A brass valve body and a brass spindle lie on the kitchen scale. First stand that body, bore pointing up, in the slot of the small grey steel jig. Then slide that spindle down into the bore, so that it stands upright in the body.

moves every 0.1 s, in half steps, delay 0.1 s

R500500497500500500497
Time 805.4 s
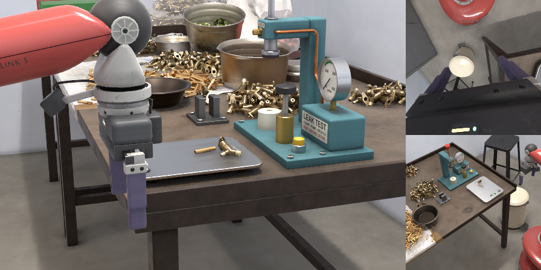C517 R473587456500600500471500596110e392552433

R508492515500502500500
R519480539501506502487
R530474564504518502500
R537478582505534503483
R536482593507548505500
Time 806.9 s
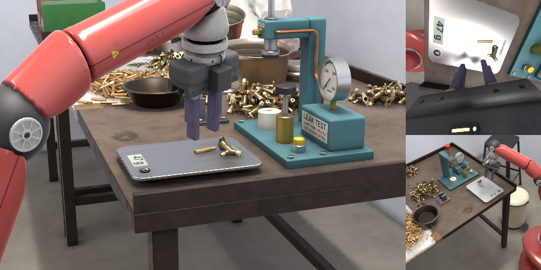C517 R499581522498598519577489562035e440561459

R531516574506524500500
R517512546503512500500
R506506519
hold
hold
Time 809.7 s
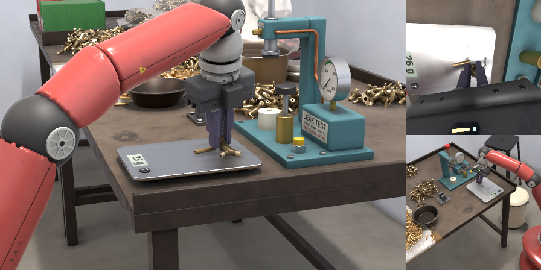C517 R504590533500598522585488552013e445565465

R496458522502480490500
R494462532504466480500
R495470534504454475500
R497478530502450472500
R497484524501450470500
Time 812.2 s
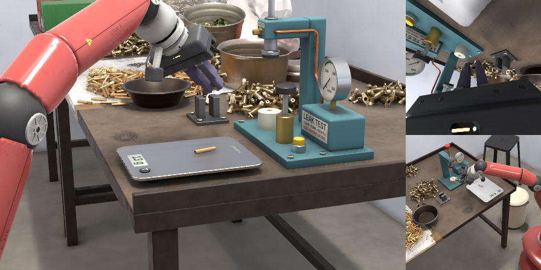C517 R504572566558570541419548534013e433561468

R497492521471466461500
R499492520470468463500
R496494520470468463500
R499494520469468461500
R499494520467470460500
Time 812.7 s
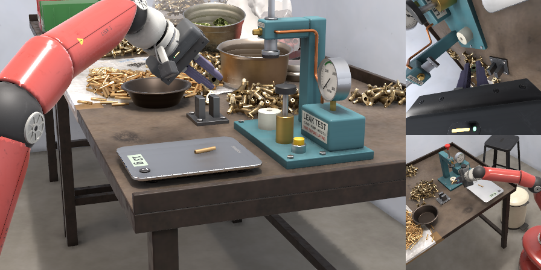C517 R503571572568559543437578492013e431560469

R499496520467474460500
R496494520466474461500
R496492520466474461500
R499492520464476459500
R499492520463478461500
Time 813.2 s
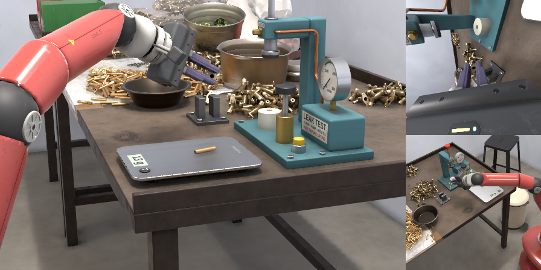C517 R503570578577547544475585454013e430561471

R497492521461480462500
R497492521460482461500
R497492521462482459500
R497494521460484461500
R496494520460486461500
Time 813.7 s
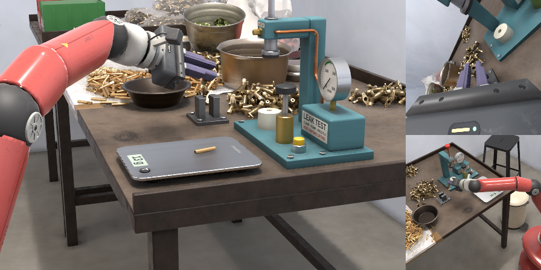C517 R503568584583533544514564424013e429563476

R494496521460488461500
R494496521457488460500
R495498528456490462500
R495500534460492463500
R493506543468494470500
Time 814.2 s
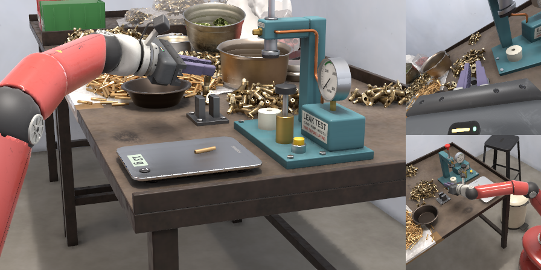C517 R502568590588521543538524411013e428565481

R493508543477496477500
R495508528488500489500
R495502510497500497500
hold
hold
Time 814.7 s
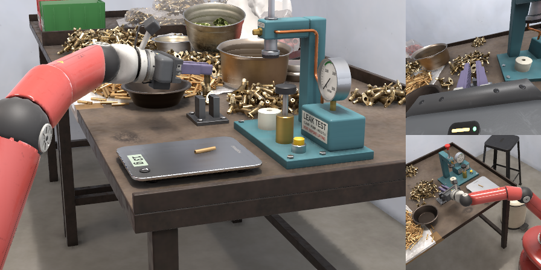C517 R501570599590514542542501409013e429570489

hold
R499502498e508506503
R500506500499500498500
R501510502
R498512501500498500500
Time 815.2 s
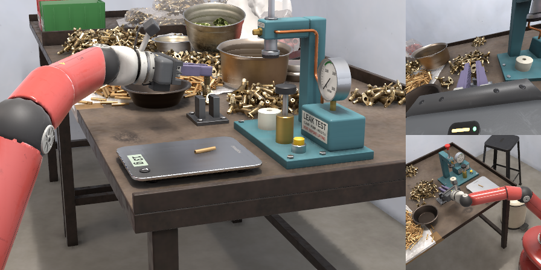C517 R501572600590514542542500409013e430571489

R499524498
R500532494500500500500
R500536497
R499532498
R499526498
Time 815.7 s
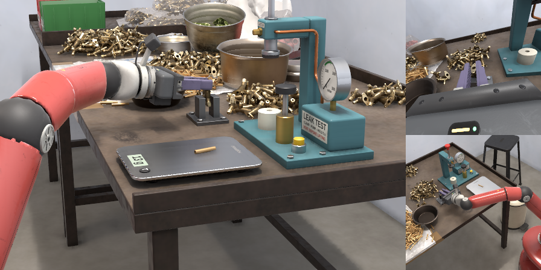C517 R501580600589514543543500410013e430571489

R499516496
R499508496
R497502497
R499500498
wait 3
R499502498500500500515
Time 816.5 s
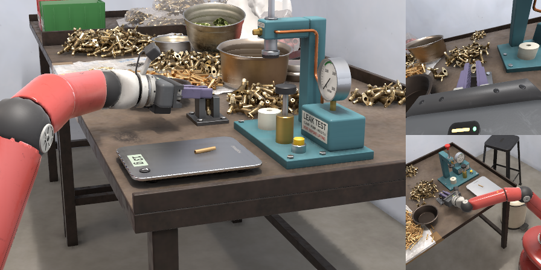C517 R501583599589514543543500410013e430571489

R499502498500500500513
hold
hold
R496498498
R487484479497498503500
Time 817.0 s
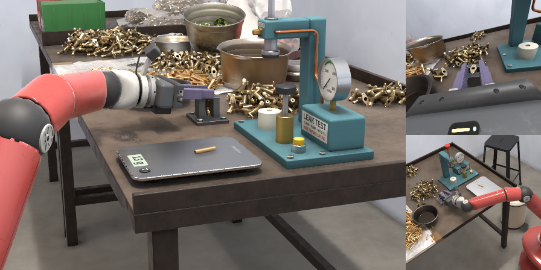C517 R501583599590514542543500410026e430571489

R476470455495498507500
R479466425490500522500
R490478413482500537500
R497490412476498548500
R497498418472496553500
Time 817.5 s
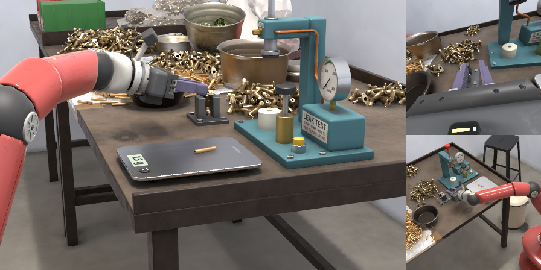C517 R498578586586530541543500410026e427563476

R498502422471496555500
R499506421471496555504
R501506416471496555500
R501506414471496555500
R502506411471498555500
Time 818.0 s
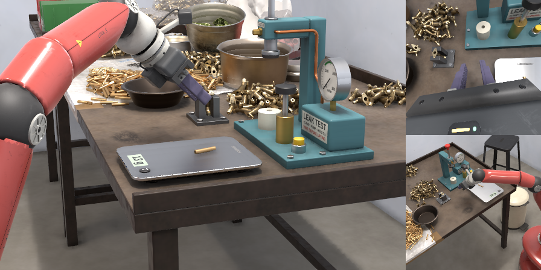C517 R497578562554579528548499412030e436562469

R502510408471498555500
R503516407471498552500
R505520408471498549500
R505528418478500538503
R507534435486502523500
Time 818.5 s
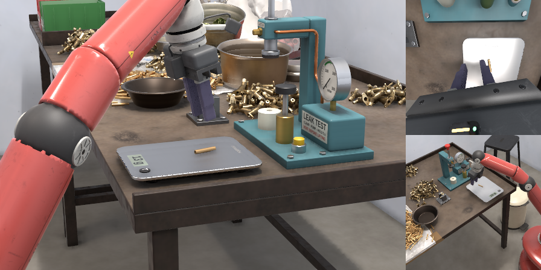C517 R498582539511599507551500414030e449570474

R504524459494502511497
R501512486
hold
R499500498
R500500497500500500505
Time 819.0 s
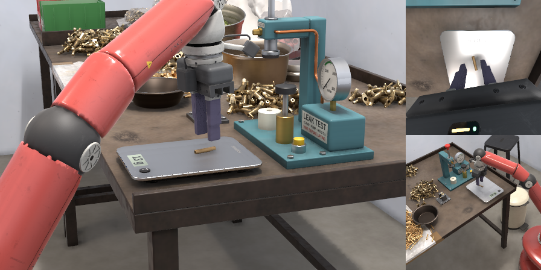C517 R499587533504600503550501414033e450569469

hold
hold
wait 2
R500508497
R500520497500500500495
R500522497
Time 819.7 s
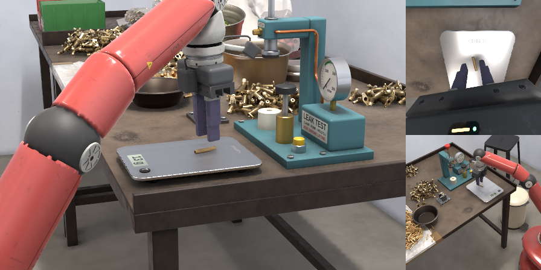C517 R499588533504600503550500414027e450568468

R499520498500500500497
R500516500
R500510500
R499504498
hold
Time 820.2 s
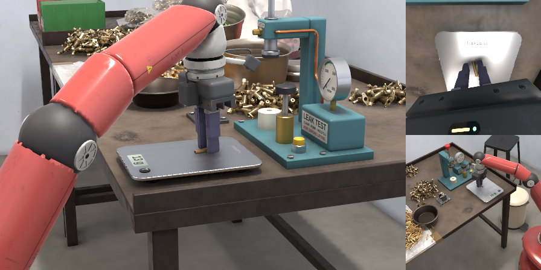C517 R500593533504600503550500414020e449567466

hold
R500498497502500499480
hold
hold
hold
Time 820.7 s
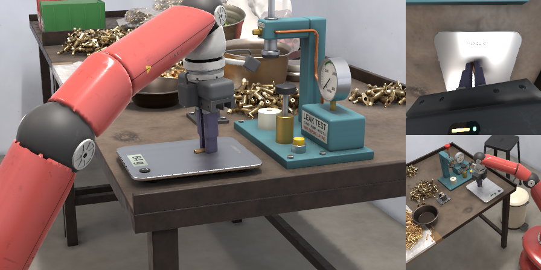C517 R500593533504600503550501414006e449567466

hold
hold
R500480506
R499462517502500496500
R499452541507502483500
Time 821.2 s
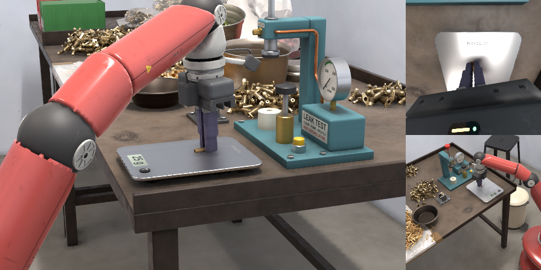C517 R500590534504600504550501414006e450569469

R500448567512504468500
R502454575519506454500
R507464574522508446500
R507466571525508441500
R507470574525508441500
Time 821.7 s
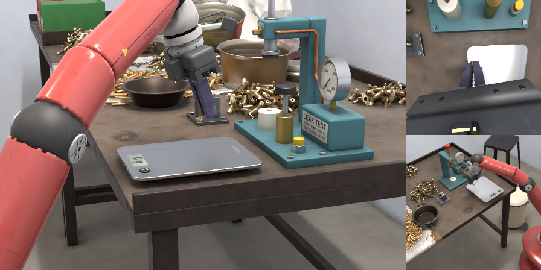C517 R501579552539591516545496411006e439565473

R507474574526508442500
R505476573525508444500
R502478575524508442500
R499480578524508442500
R497484575525506441500e482512537
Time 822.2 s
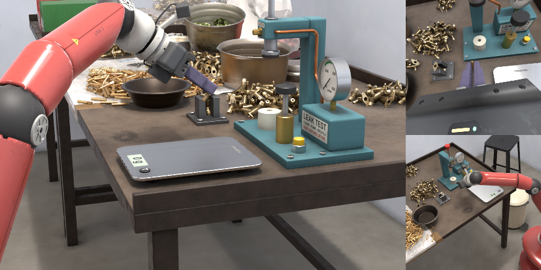C517 R502573572580554527535495406006e429563477

R495488571524506442500
R494492572524506442500
R494498575522506446500
R494512569517504461500
R495524558510504475500
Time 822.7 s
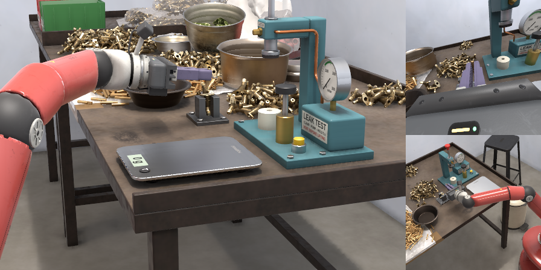C517 R501572593596504528528499404006e426572492

R498520531505502488500
R499510511
hold
R500500497
hold
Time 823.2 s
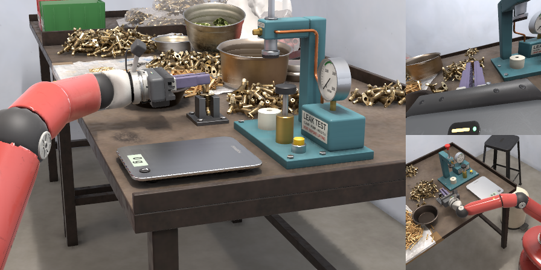C517 R500575599596495526526500404006e426576497

hold
hold
R499500496
R499504496
R497506497
R497508497
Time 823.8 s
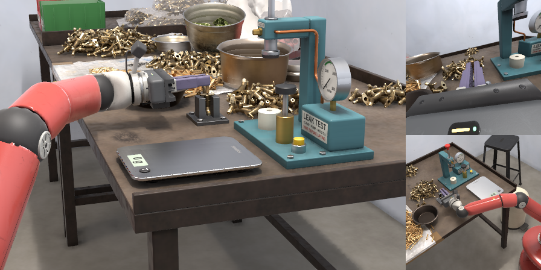C517 R501576599596495526526500404006e426576497

R497510497
R499510498
R499510498
R499510496
R499508496
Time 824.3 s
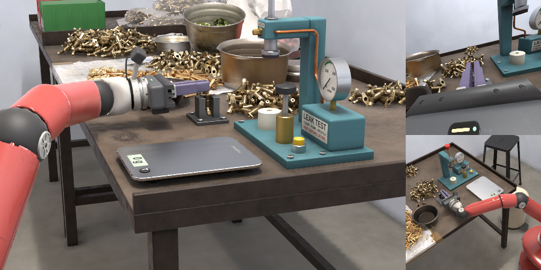C517 R500579599596495526526500404006e426576497

R500506497
R499506498
hold
hold
R499498498500500500500
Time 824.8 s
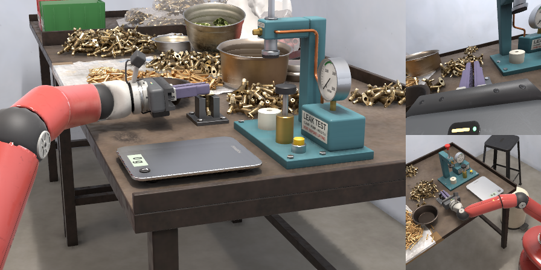C517 R500580598596494526526500404006e426576497

hold
hold
hold
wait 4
R499498498500500500518
hold
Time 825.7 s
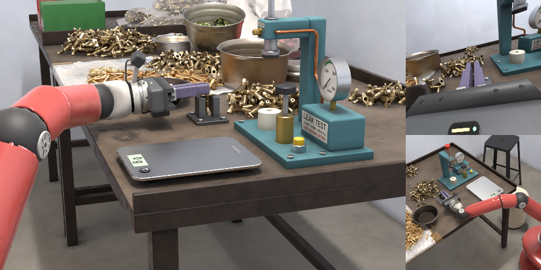C517 R500580598596494526526500404014e426576497

R499496496
hold
R497496497
R489500496
R476502491
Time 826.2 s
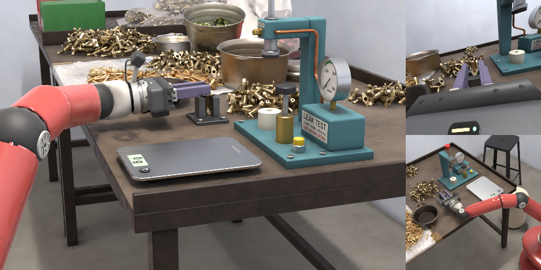C517 R500580598596494526526500404024e426576497

R454492487
R436480485
R430470481
R442466479
R464476486
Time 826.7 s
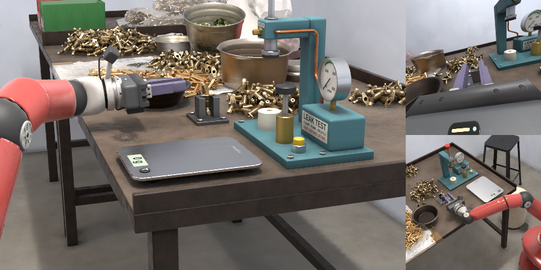C517 R485575594596494527527500404024e419570492

R485490495
hold
hold
R499496496
hold
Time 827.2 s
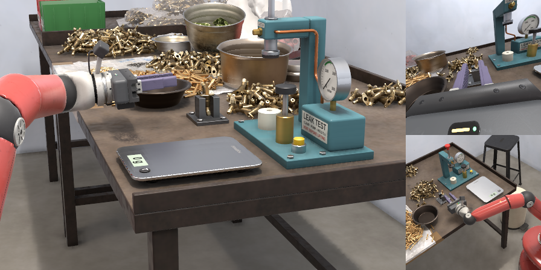C517 R483574594596494526526500404024e419570491

hold
hold
hold
hold
hold
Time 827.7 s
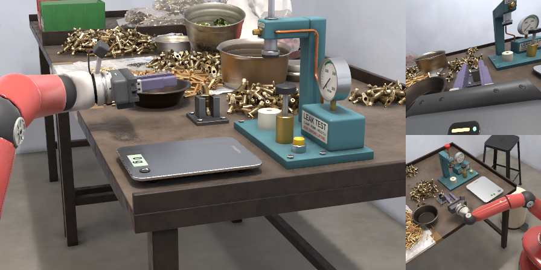C517 R483574594596494526526500404024e419570491

done
